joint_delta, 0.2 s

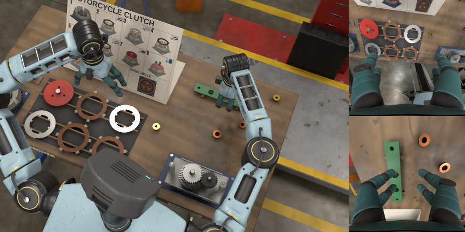R joints 88 19 -89 50 -92 89 36, 617 -167 73, 0 0 -100, -100 9 0, 46, tips 19 -31 131, 19 31 131, -19 31 131, -19 -31 131. L joints 127 47 -97 99 -62 106 -36, 433 200 307, 0 0 -100, 0 -100 0, 112, tips 19 66 131, 19 -66 131, -19 -66 131, -19 66 131. Torso joints 684. Base. Camera -161 -191 1466, 43 12 -90, 29 -96 1

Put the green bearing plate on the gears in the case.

R499490499483500499493501t500500500i500500500m500500500r500500500 L497499498494497499494500 B508505500
